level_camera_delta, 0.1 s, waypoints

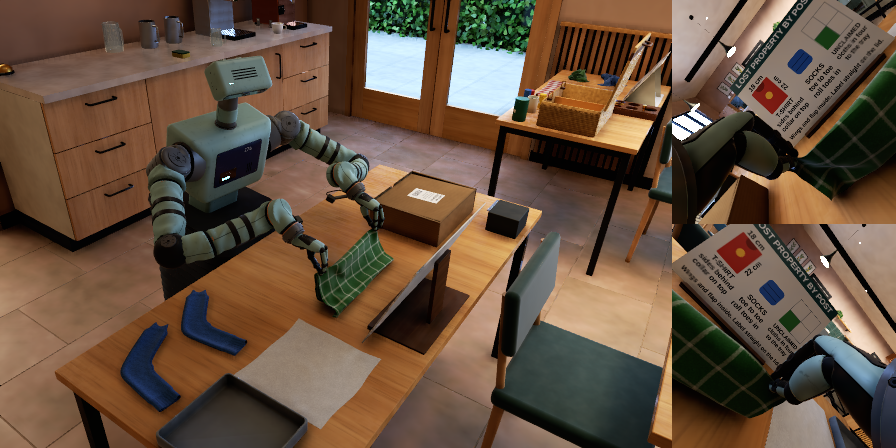R -16 850 1213, 28 94 -20, 78 -34 -53, 0, tips 13 29 104, 18 39 105, 3 38 105. L 146 851 1453, 28 94 -19, -75 34 57, 0, tips 11 -30 104, 18 -38 104, 4 -37 105. Base. Camera 968, 1 50 87, 100 -2 0

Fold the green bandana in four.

R474535518503499504501t504533483i497478486m502487492 L474535518503499502500t507466482i495522486m501510493 B500500500
